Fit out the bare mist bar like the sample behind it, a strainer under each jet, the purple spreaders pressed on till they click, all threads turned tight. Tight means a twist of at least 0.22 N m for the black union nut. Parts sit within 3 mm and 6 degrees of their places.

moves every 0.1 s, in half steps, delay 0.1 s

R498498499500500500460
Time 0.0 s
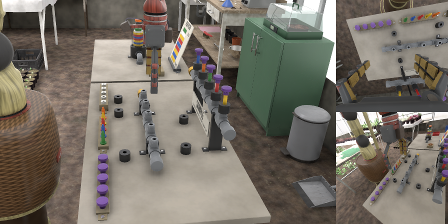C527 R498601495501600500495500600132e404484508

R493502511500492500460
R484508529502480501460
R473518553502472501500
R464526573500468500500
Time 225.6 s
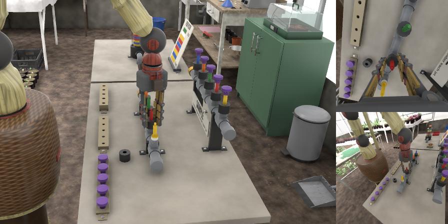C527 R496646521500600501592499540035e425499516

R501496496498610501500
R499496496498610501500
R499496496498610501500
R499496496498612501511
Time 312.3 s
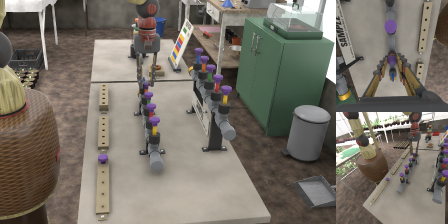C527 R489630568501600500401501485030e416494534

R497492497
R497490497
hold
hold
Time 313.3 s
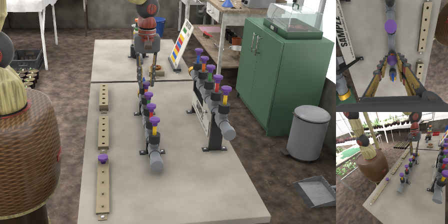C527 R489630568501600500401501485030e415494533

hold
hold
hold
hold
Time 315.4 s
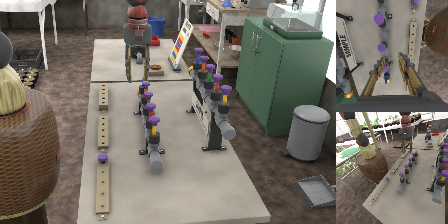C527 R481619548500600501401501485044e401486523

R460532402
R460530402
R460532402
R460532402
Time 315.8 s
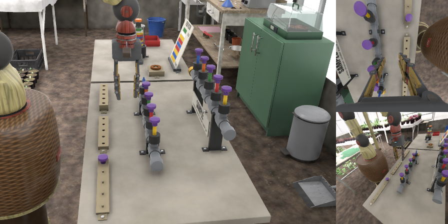C527 R473626528500600501401500485044e397486517

R460532402
R462532403
R461536405
R462542409
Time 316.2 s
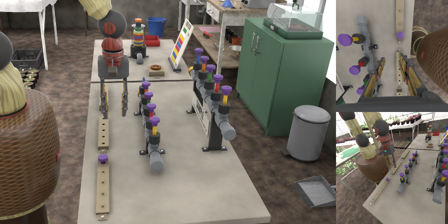C527 R466633507500600501401500485044e395486512

R469552423
R475560439
R482562458
R490556475
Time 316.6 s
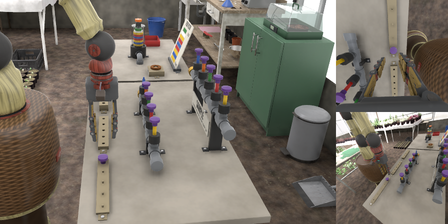C527 R460645492500600501401500485044e400490506

R493546488
R495534495
R498520499
R498508499
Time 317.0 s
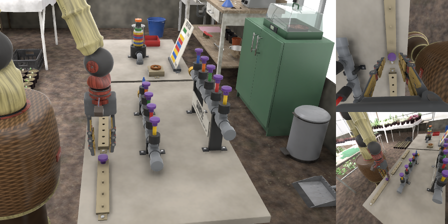C527 R459655489500600500401500485044e408494503

hold
hold
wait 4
R498498501
hold
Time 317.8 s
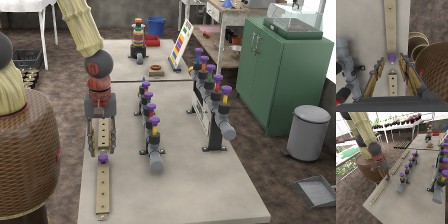C527 R459655489500600500401500485044e409495503

R499500502
hold
R498498499
hold
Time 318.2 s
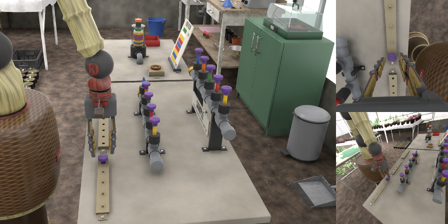C527 R459656490500600500401500485044e410495503

R498498499
R498508499
R500520500
R500524500
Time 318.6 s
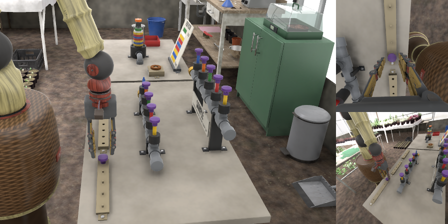C527 R459657490500600500401500485044e410496503

R501522498500500500477
R498516499
R498508499
hold
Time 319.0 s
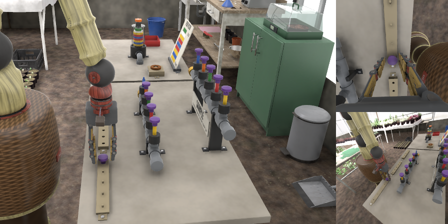C527 R459662489500600500401499485044e415499501

hold
hold
R498498499
hold
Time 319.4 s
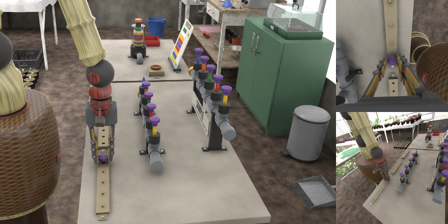C527 R459662489500600500401500485030e415499501

hold
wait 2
R498494499
R498488499
R498480499
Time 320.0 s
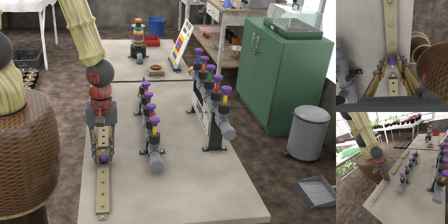C527 R459662489500600500401500485030e415499501

R498474501
R501468511
R504462524
R510456546
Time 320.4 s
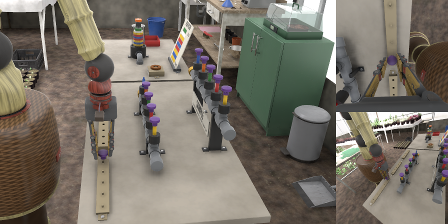C527 R459657490500600500401500485030e411496503

R515454568
R521454582
R523454591
R523456593
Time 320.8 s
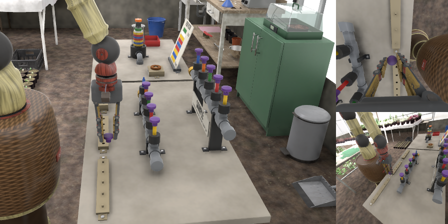C527 R463648504500600499401500485030e405492510

R523458593
R523458593
R523456591
R523456591
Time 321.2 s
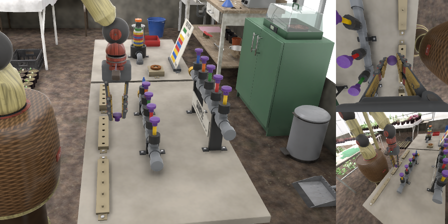C527 R468639524500600499401500485030e402489517

R525458592
R525458594
R523458593
R523456591
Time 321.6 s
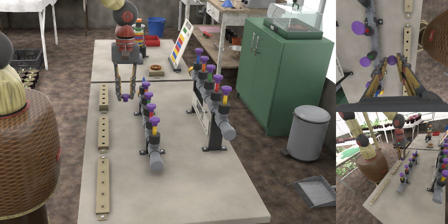C527 R473631544500600499401500485030e401488522

R523456591
R525458592
R525458594
R525458594
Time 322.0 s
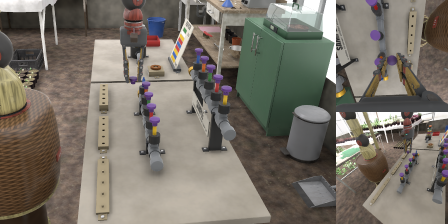C527 R478622565500600499401500485030e403488529

R523462591
R520478586
R519500576
R513524553
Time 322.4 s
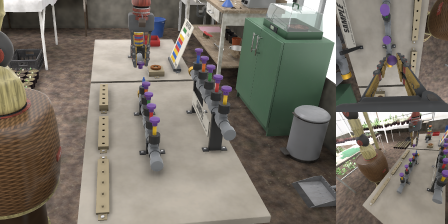C527 R483615585500600499401500485030e408490537

R508540531
R503542513
R497532503
R496518499
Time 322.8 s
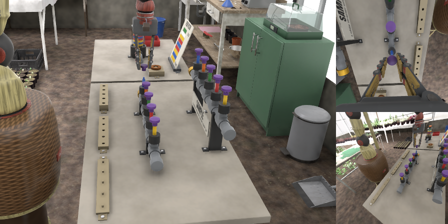C527 R485623594499600500401499485030e414494543

R497508497
hold
hold
hold
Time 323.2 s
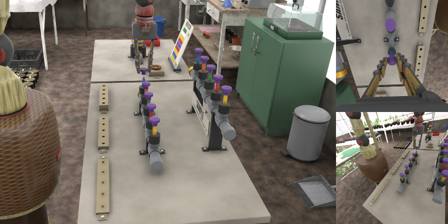C527 R485626594500600500401500485030e415495544

R499496498
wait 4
R497496497
R497496495
hold
R499496498
hold
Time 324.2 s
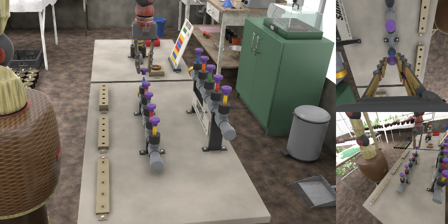C527 R485626593500600500401500485030e415495543

hold
R498498493
R499500487
R499504487
R498506491
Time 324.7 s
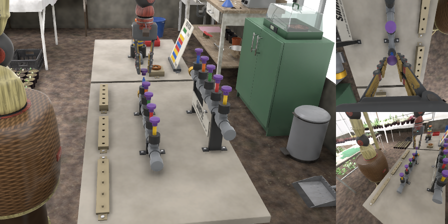C527 R485626592500600500401500485030e415495543

R499508496
R499508498
R498508499
R496506499
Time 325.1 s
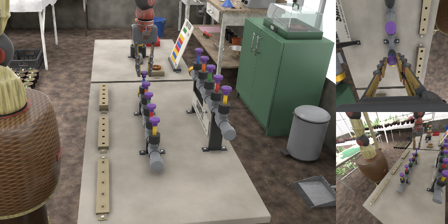C527 R485629592500600500401500485030e416496543

R497508497
R497508497
R497508495
R497514495498500499500
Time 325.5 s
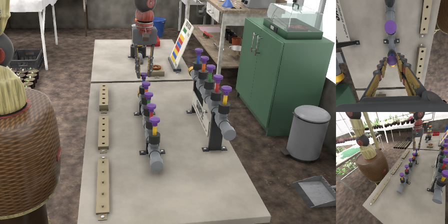C527 R485630592500600501401500485030e416497544

R497520495
R495524495
hold
hold
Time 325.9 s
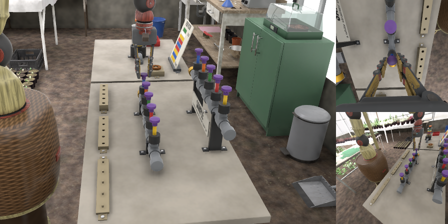C527 R485630592500600500401501485030e417497544

R497508495
R499494496
R499492496
hold
R497490495
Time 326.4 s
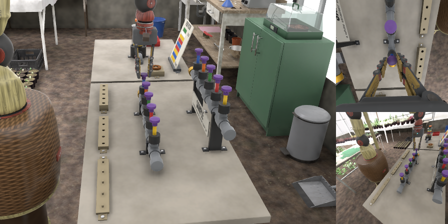C527 R485630592500600500401500485030e416497544

hold
hold
hold
hold
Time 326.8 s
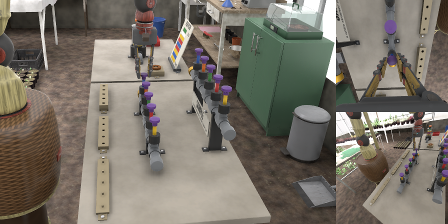C527 R485630592500600500401500485030e416496544

R499492496500500500514
R499494496
hold
hold
hold
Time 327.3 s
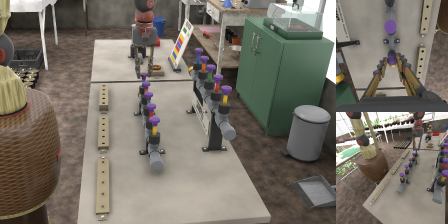C527 R485630592500600500401500485030e416496544

hold
hold
hold
hold
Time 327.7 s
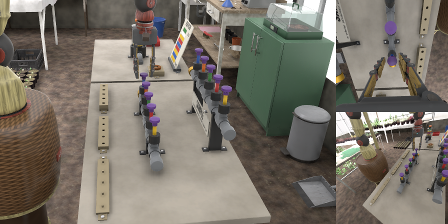C527 R485630592500600500401500485044e416497544

hold
hold
R497490497500500500536
R498484499
R498476499
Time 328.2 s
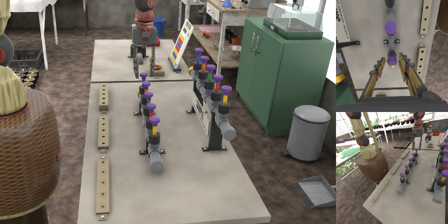C527 R485630592500600500401500485044e416496544

R497472497
R491466495
R483462495
R464452495
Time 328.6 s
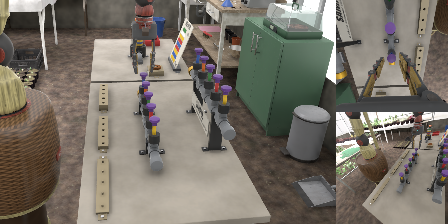C527 R485625592500600500401500485052e413494542

R448448492
R441446490
R439454488
R445462489
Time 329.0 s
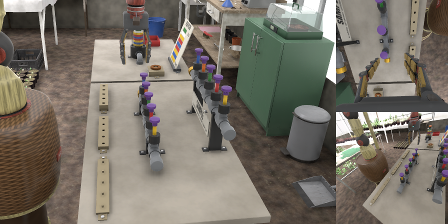C527 R475614590501600500401501485080e403489537

R455470492
R464478495
R472484495
R481492495
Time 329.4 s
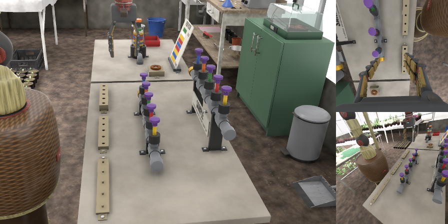C527 R465608589501600500401501485080e395485532

R488496497
hold
hold
hold
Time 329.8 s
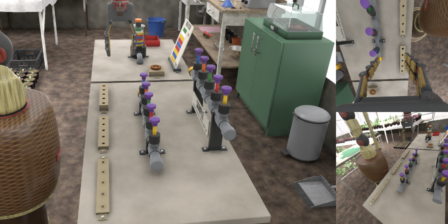C527 R463608589500600500401500485080e393484531

hold
hold
hold
hold
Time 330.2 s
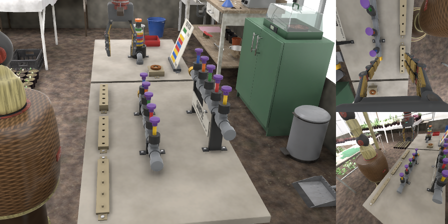C527 R463608589500600500401500485080e393484531

hold
hold
hold
hold
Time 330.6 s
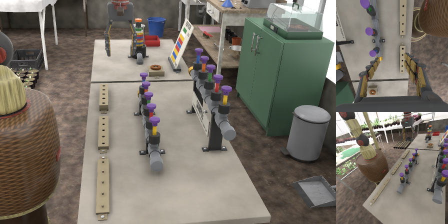C527 R463608589500600500401500485080e393484531

done
